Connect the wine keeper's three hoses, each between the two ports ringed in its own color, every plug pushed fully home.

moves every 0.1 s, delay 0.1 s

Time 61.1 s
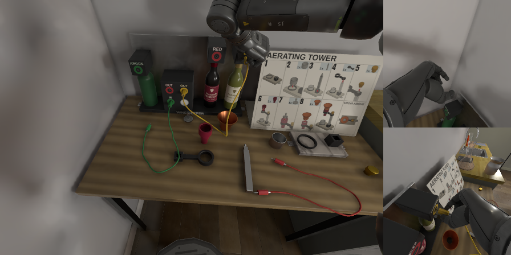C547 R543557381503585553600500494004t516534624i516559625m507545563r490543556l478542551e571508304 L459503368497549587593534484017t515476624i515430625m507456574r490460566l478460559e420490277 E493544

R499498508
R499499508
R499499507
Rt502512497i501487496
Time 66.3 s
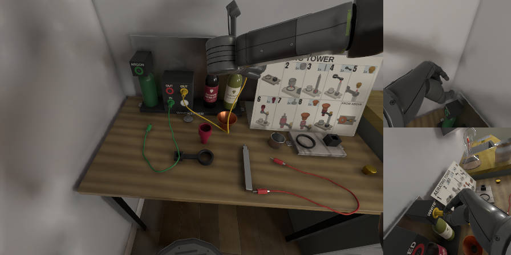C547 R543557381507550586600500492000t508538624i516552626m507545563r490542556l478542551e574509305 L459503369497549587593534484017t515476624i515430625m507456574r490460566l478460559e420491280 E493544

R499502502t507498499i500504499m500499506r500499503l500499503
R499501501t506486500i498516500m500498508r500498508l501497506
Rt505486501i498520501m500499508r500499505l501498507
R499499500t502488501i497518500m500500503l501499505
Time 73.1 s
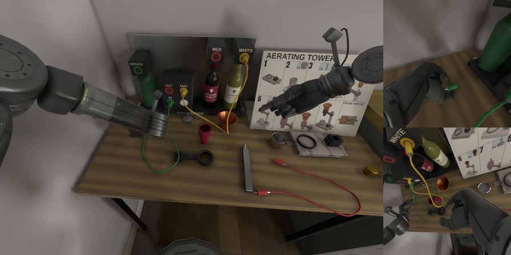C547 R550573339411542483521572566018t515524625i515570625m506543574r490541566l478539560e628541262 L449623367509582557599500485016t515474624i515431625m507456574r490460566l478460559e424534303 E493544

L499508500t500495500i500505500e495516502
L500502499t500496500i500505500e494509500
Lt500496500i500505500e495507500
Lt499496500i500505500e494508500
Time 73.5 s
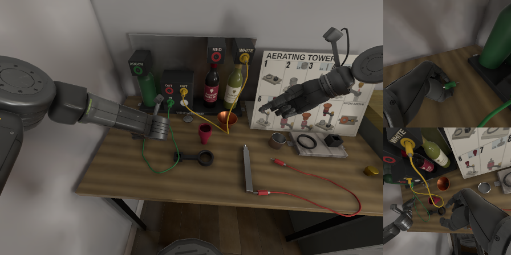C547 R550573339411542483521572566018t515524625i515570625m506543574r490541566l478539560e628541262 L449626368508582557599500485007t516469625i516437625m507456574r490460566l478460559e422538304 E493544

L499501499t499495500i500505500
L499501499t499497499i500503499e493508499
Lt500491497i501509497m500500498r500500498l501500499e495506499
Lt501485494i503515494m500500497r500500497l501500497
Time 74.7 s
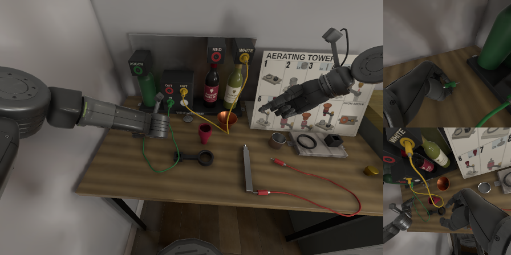C547 R550573339411542483521572566018t515524625i515570625m506543574r490541566l478539560e628541262 L450623370508582557599500485003t515466624i516441625m507456567r490460560l479459554e417542303 E493544

L497450518501498503500
L496442515501497504500m500499498r500499498l500499499
L493437510501497504500l500500499
L491438506500497505500
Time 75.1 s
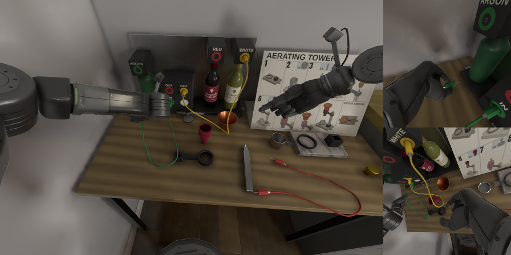C547 R550573338411542483521572566018t515524625i515570625m506543574r490541566l478539560e628541262 L449605377503582557599504488004t515467624i516440626m507455564r490459557l478458552e417534302 E493544

L489437504501497505500
L490443505501497504500
L492449508501497503500
L495461510500498502500
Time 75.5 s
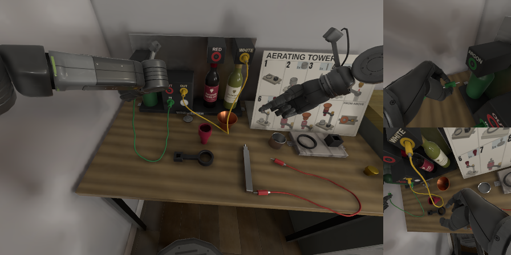C547 R550573339411542483521572566018t515524625i515570625m506543574r490541566l478539560e628541262 L445582379496581558599510492004t515467624i516440626m507455564r490458556l478458551e417523299 E493544

L498473509500499502500
L499485506
hold
hold
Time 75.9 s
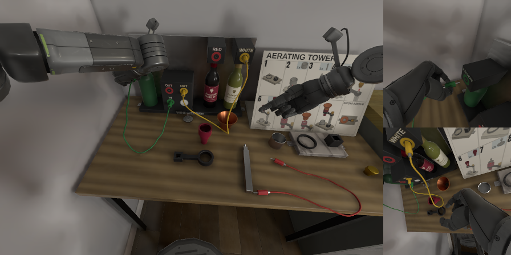C547 R550573339411542483521572566018t515524625i515570625m506543574r490541566l478539560e628541262 L444573382494582557599512493004t515467624i516440626m507455564r490458556l478458551e419521298 E493544

L499499499
hold
L499499500
L500499503499499500500
L500498507498497500500
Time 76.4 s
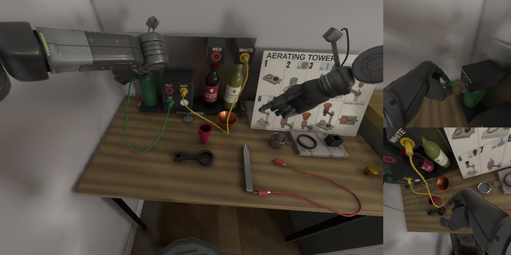C547 R550573338411542483521572566018t515524625i515570625m506543574r490541566l478539560e628541262 L444573383494581558599512493004t515467624i516440626m507455564r490458556l478458551e419521299 E493544

L501498508498497500500
L501498509499497500500
R499499499 L500499508
L499499507
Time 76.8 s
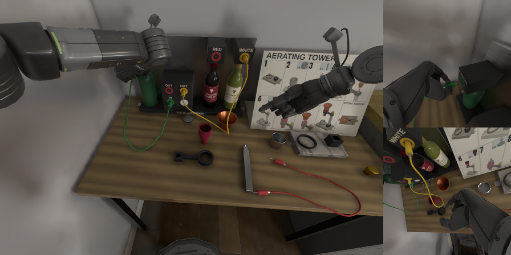C547 R550573339411542483521572566018t515524625i515570625m506543574r490541566l478539560e628541262 L445573386491583555599512497004t515467624i516440626m507455564r490458556l478458551e424523300 E493544

L499498505
L499498504t502492498r499499500
hold
hold
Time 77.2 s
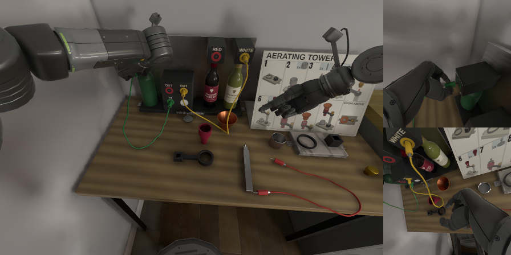C547 R550573339411542483521572566018t515524625i515570625m506543574r490541566l478539560e628541262 L445572389491583555599512497004t515467624i516440626m507455564r490458556l478458551e425524301 E493544

Lt503490498i501510497
Lt503489497i502511496
Lt503487496i502513495
L499500501t504482494i503517493
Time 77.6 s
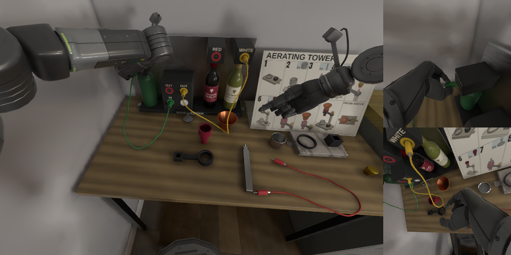C547 R550573339411542483521572566018t515524625i515570625m506543574r490541566l478539560e628541262 L445572389491583556599512497004t515467624i516440625m507455563r489458556l478458551e425524301 E493544

L500500504t504480492i503519492m500500499r500499499
L501500506
L501499507
L500499506t504481493
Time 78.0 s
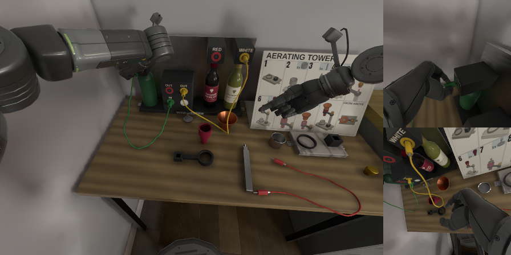C547 R550573339411542483521572566018t515524625i515570625m506543574r490541566l478539560e628541262 L445573390491583555599512497003t515465624i516440625m507455563r490457556l478458551e427525302 E493544

L500499506
L500500504t503491498i502511497
L500500502t501500500i500501500
L500501499504502501500t501501500i500499500
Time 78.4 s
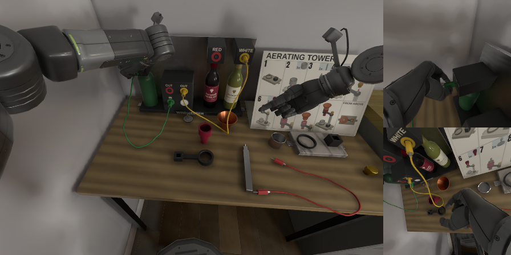C547 R550572339411542483521572566018t515524625i515570625m506543574r490541566l478539560e628541262 L445572391491583555599512498003t514465624i515439625m507455563r490457556l478458551e428525303 E493544

L499502497511504504500t501502500i500499500
L499503493517505506500t501502500i500499499
L498503489519506507500t501503500i500498499e481503497
L498504485520506508500e481507498
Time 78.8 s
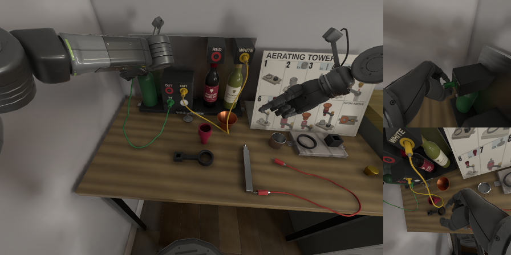C547 R550573339411542483521572566018t515524625i515570625m506543574r490541566l478539560e628541262 L445573390490573567598518495007t515468624i515437625m507455563r490457556l478458551e423524300 E493544

L496505483520506508500t500502500e484506498
L497503485518506507500t500502500m500501504r500502504l500501503
L497504488515505506500m500502507r500501503
L498501492510503504500t500496501i500503501m499501511r500502510l501502508
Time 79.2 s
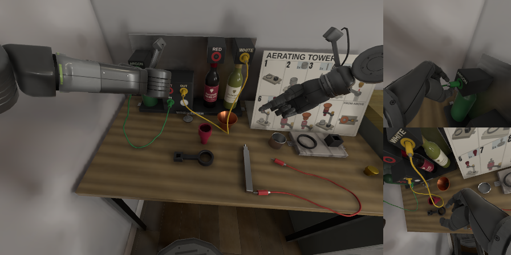C547 R550572338411542483521572566018t515524625i515570625m506543574r490541566l478539560e628541262 L445574385490553584595529493010t515470624i515435625m507456565r490458558l478459552e418526300 E493544

L498501495t500497501i500503501
Lt500496500i500504500
Lt500495500i501506500
Lt500495500i501506500
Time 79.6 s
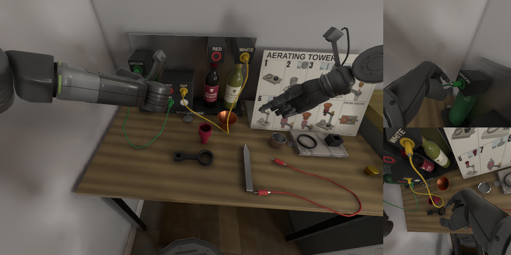C547 R550572339411542483521572566018t515524625i515570625m506543574r490541566l478539560e628541262 L444574384490548587594532493004t515467624i515438626m506456574r490459566l479461559e417526300 E493544

Lt500496500i501505500
Lt500495500i500506500
Lt500495500i500506500
Lt500499499i500504499
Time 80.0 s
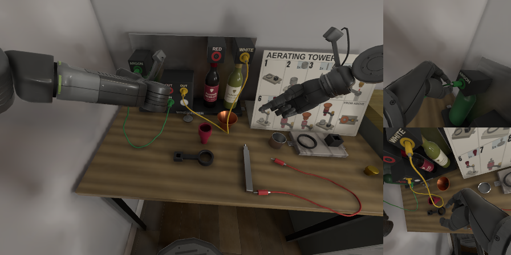C547 R550572338411542483521572566018t515524625i515570625m506543574r490541566l478539560e628541262 L444574384490548587594532493000t515462625i516444626m506456574r490459566l479461559e418526300 E493544

Lt501490497i502511496m500500499r500500499l500500499
Lt502482494i503518494m500500497r500500497l501500497
Lt503475491i504521491
Lt503475491i504521491m500500497r500500497
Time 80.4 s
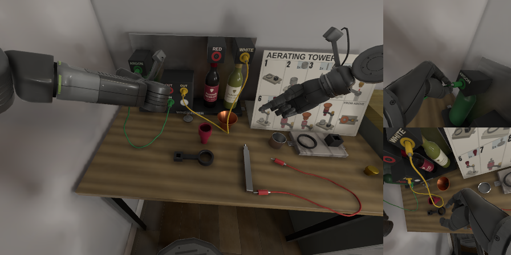C547 R550572339411542483521572566018t515524625i515570625m506543574r490541566l478539560e628541262 L444574384490548587594532493000t514463625i517448626m506456572r490459564l479461558e418526300 E493544

L499498500t502480493i503517493m500500497r500500497l501500498
L499496500t502487496i502512496m500500497l501500498
L498495502t502485495i502513495m500500497r500500497l500500498
L499495503t502483494i501516493m500500497r500500497l500500498
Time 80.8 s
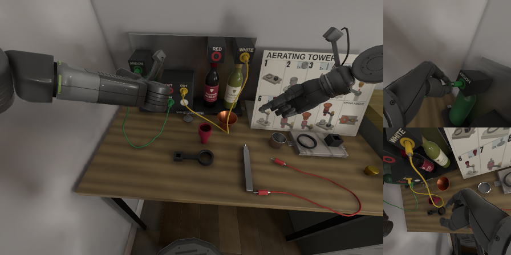C547 R550572339411542483521572566018t515524625i515570625m506543574r490541566l478539560e628541262 L444574384490548587594532493000t514461625i517447626m506456569r490460561l479461555e418526300 E493544

L499496505t503481493i503518493m500500497l500500498
L500497508501500500500t504479492i504520492m500500497r500499497l500499498
L500497510t504477491i504522491m500500497l500499498
L501498511t505476491i504523490r500499498
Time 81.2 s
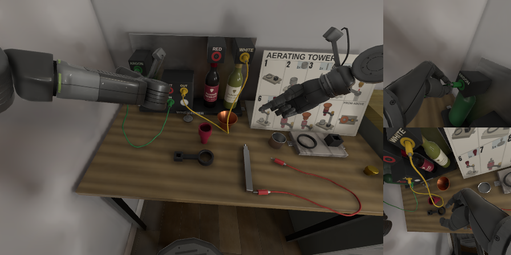C547 R550572339411542483521572566018t515524625i515570625m506543574r490541566l478539560e628541262 L444573385489548587594532494000t512460624i516448626m506456565r490459558l479460553e418526301 E493544

L502497512m500499498r500499498l500499499
L502497513
L502497513
hold
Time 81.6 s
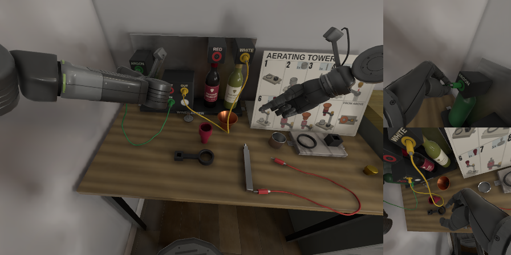C547 R550572339411542483521572566018t515524625i515570625m506543574r490541566l478539560e628541263 L444573387489548587594532494000t510459624i517450625m506455563r490458556l478459551e419527302 E493544

hold
Lt507478492r500499500
L503498510t507487495i502511495m500501503r500500501l500500501
L503498509t506503499i499496499m500501506r500501503l501502506
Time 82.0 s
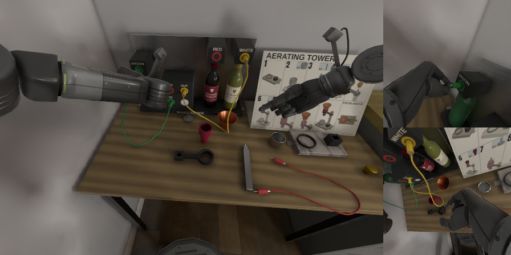C547 R550572339411542483521572566018t515524625i515570625m506543574r490541566l478539560e628541264 L444573387489548587594532494000t510459624i517450625m506455563r490458556l478459551e419527302 E493544

L502497508t505512500i498486500m500501510r500501506l501502507
L502497506t506514501i498484501m500501508r500501505
L501496502t505513501i498485500m500500505l500500504
L500496499i499487500m500500502r500500502l500500502
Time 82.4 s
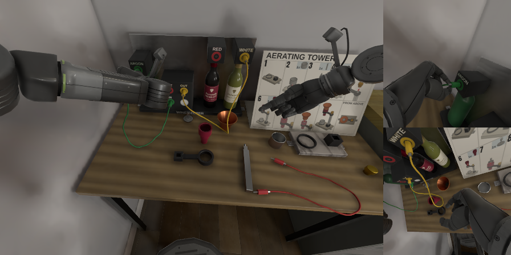C547 R550572339411542483521572566018t515524625i515570625m506543574r490541566l478539560e628541262 L445574386489548587594532494006t515470624i516440625m506456573r490459562l479461558e419526301 E493544

L498497496t500501500i499492500m500500501r500500502
L498499493t499498500i500501501r500500502
L498498493t499495500i500500501r500501503
L499498495t499494500i500504500
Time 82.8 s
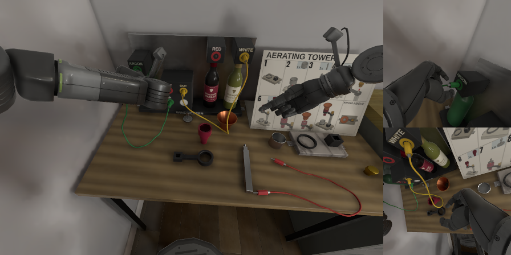C547 R550573338411542483521572566018t515524625i515570625m506543574r490541566l478539560e628541262 L444573385490547587594532494014t515473624i515431625m506457574r490459564l478461560e418525299 E493544

L499499496t500495500i500506500
Lt500496500
Lt500496500i500505500
Lt500496500i501506500
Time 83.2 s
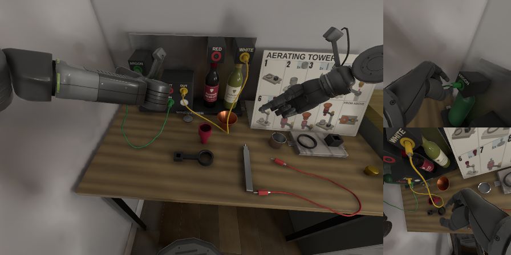C547 R550572339411542483521572566018t515524625i515570625m506543574r490541566l478539560e628541262 L444573384490547587594532494006t515467624i515436626m506457574r490460566l479461560e417525299 E493544

Lt500496500i501506500
Lt500496500i501506500
Lt500495500i501506500
Lt500501500i500506500
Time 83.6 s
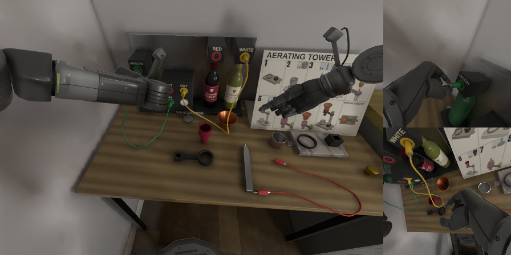C547 R550572338411542483521572566018t515524625i515570625m506543574r490541566l478539560e628541262 L444573384490547587594532494000t515463625i516443626m506457574r490460566l479461560e417525299 E493544

hold
L499499500t501490497i501510497m500500499r500500499l500500499
Lt502480494i503517493m500500497r500500497l501500497
Lt503475491i504521490
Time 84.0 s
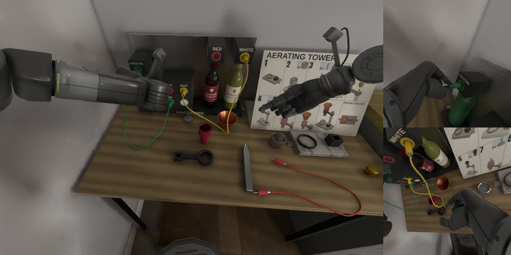C547 R550572339411542483521572566018t515524625i515570625m506543574r490541566l478539560e628541262 L444573384490547587594532494000t514463625i516447626m506456574r490460566l478461559e418525300 E493544

Lt502482494i503515494m500500497r500500497
L499500500t502489497i502509497m500500497r500500497l500500498
L499500501t502491497i501508497m500500497
L499500503r500499499l500499499
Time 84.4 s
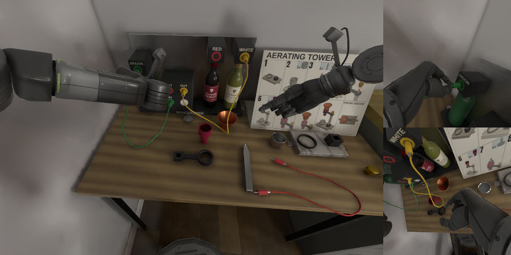C547 R550572339411542483521572566018t515524625i515570625m506543574r490541566l478539560e628541262 L444573384490547587594532494000t514461625i517446626m506456570r490460562l479461556e418525300 E493544

L499500505
L499500508
L499500510
L500500511
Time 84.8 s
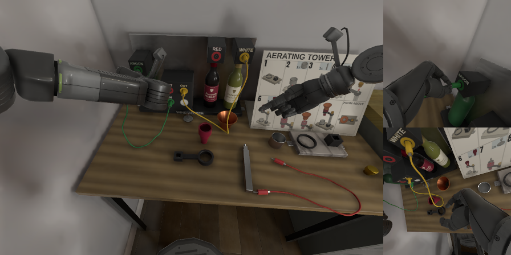C547 R550572339411542483521572566018t515524625i515570625m506543574r490541566l478539560e628541263 L444573385490547587594532494000t513461624i516446626m506456568r491459561l479460555e418526301 E493544

L500501512t503488497i502511497
L499501513
L499501512t504486496i502513495r499499499l500500499
Lt505484495i503514494m500500499r499499498
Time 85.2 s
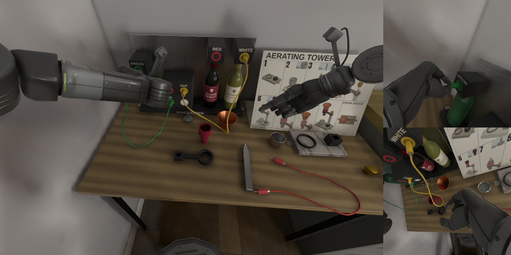C547 R550572339411542483521572566018t515524625i515570625m506543574r490541566l478539560e628541263 L445572387489547587594532494000t511461625i516447626m506456568r491459561l479460555e419527302 E493544

Lt505488497i502509497
hold
Lt504489497m500500501r500500501l500500501
hold
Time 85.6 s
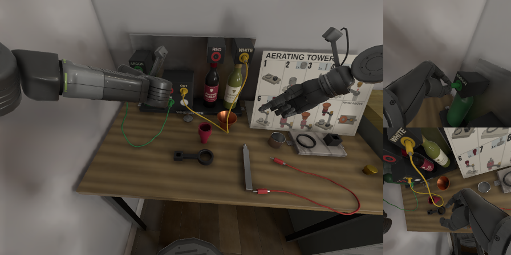C547 R550572339411542483521572566018t515524625i515570625m506543574r490541566l478539560e628541264 L445572388489548587594532494000t511461625i517447626m506456567r490459560l478460554e419527302 E493544

hold
L498502508
L499502505i501509497m500500501
L499502503t504492498i500506498r500500501l501500501
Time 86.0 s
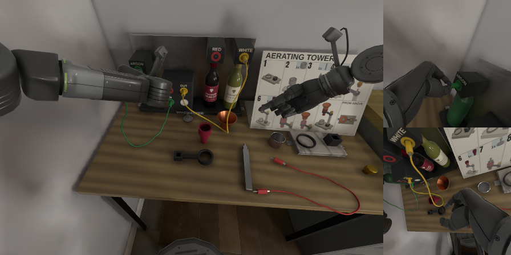C547 R550572339411542483521572566018t515524625i515570625m506543574r490541566l478539560e628541263 L445572387489547587594532494000t511461625i517447626m506456569r490459561l478460555e419527302 E493544

L499501501t504502499i499495500m500500503r500500502l501501502
L498501500t504512500i499489499m500500505r500502503l501501503
Lt504515500i499484500r500501503
L498500499i499483499r500501503l500500502
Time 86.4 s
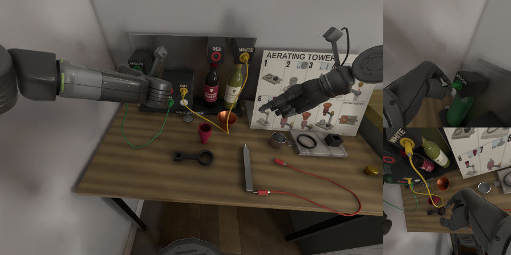C547 R550572339411542483521572566018t515524625i515570625m506543574r490541566l478539560e628541262 L445573386490547587594532494007t515469625i516439625m506456573r490460564l479461558e419526300 E493544

L499498497i499490500m500500501
L500495495500500499500i500497500r500500501l500500501
L502491494499500498500i500501501
L504487492498501497500i500502500
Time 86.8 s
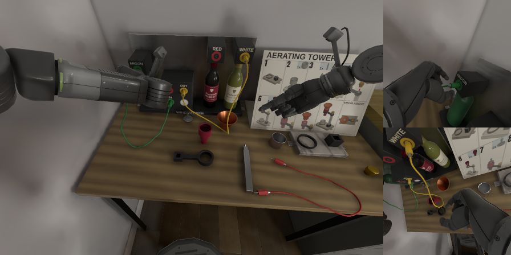C547 R550572338411542483521572566018t515524625i515570625m506543574r490541566l478539560e628541262 L445572385490548587595531493018t515476625i515429626m506457574r490460566l479461559e418525300 E493544

L507484489497502496500
L512479485496502494500
L519474480494503492500
L526470475493504490500
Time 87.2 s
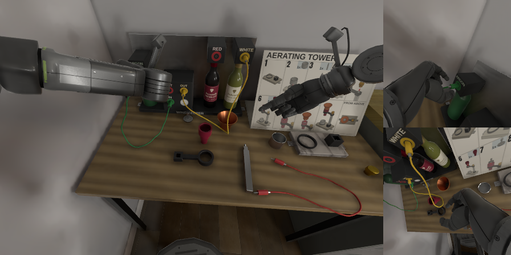C547 R550572338411542483521572566018t515524625i515570625m506543574r490541566l478539560e628541262 L450565380496553585597524489017t515476625i515431625m506457574r490460566l479461559e416519297 E493544

L531469471492504488500
L534469469491504487500
L535470469491504487500
L535471469491505488500
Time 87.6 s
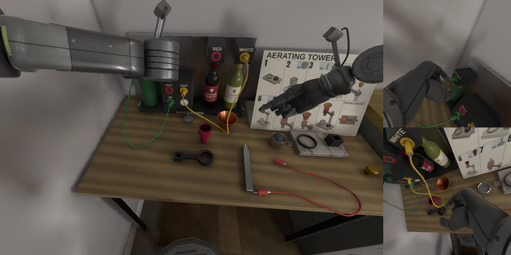C547 R550572339411542483521572566018t515524625i515570625m506543574r490541566l478539560e628541262 L463553368510562578598506482017t515476625i515431625m506457574r490460566l479461559e415512293 E493544

L536472470491505488500
L534475472492504489500
L529479475493504490500
L522484481494503492500
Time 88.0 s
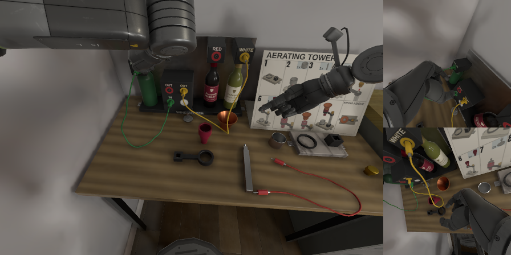C547 R550572339411542483521572566018t515524625i515570625m506543574r490541566l478539560e628541262 L477544358524567570597490477017t515476625i515431625m506457574r490460566l479461559e418508291 E493544

L513489488496502494500
L507494493
hold
hold
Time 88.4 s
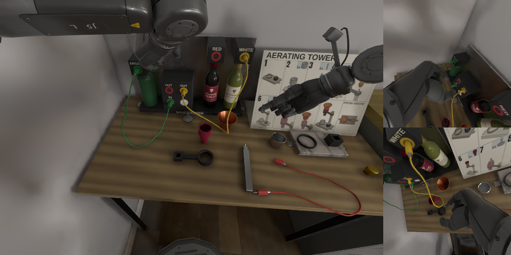C547 R550572339411542483521572566018t515524625i515570625m506543574r490541566l478539560e628541262 L481542354528568567596484476017t515476625i515431625m506457574r490460566l479461559e419506291 E493544

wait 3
L497499500
hold
L497500499
hold
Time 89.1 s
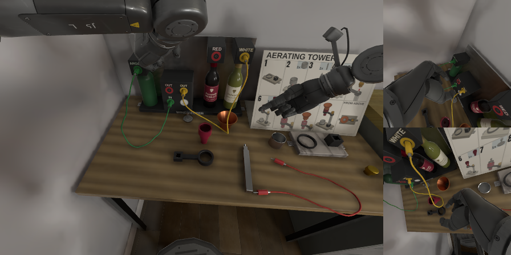C547 R550572339411542483521572566018t515524625i515570625m506543574r490541566l478539560e628541262 L481542354528568567596484476017t515476625i515431625m506457574r490460566l479461559e419506291 E493544

hold
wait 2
B500496499
B499488496
B499478492
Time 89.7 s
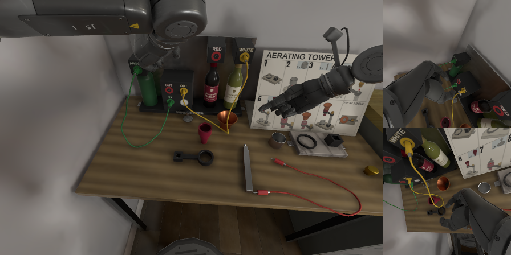C547 R550572339411542483521572566018t515524625i515570625m506543574r490541566l478539560e630541262 L481542354528568567596484476017t515476625i515431625m506457574r490460566l479461559e421507291 E493544

B498469487
B498461484
B497454482
B497447480
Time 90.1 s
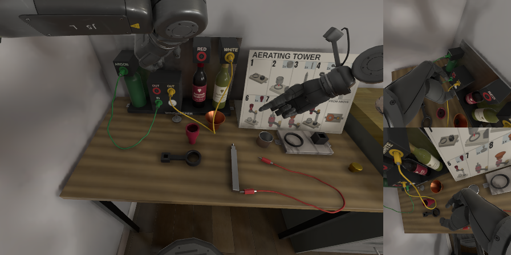C547 R550572339411542483521572566018t515524625i515570625m506543574r490541566l478539560e631541261 L481542354528568567596484476017t515476625i515431625m506457574r490460566l479461559e423507292 E493544

B497443478
B497440477
B496440477
B496438476
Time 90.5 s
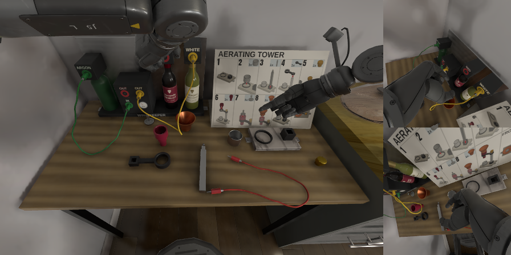C547 R550573339411542483521572566018t515524625i515570625m506543574r490541566l478539560e631541261 L481542354528568567596484476017t515476625i515431625m506457574r490460566l479461559e422507292 E493544

L497498498 B496440476
B497444477
B497449480
B497454482
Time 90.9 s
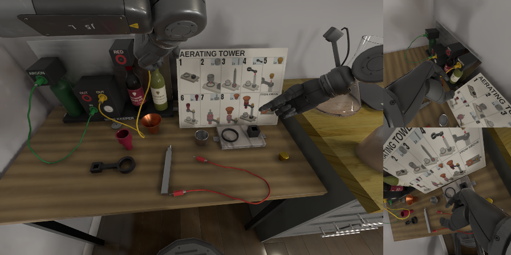C547 R550573339411541483521572566018t515524625i515570625m506543574r490541566l478539560e630540261 L480542354528568567596485476017t515476625i515431625m506457574r490460566l479461559e420507291 E493544

B498461485
B498470488
B499479492
B499489496
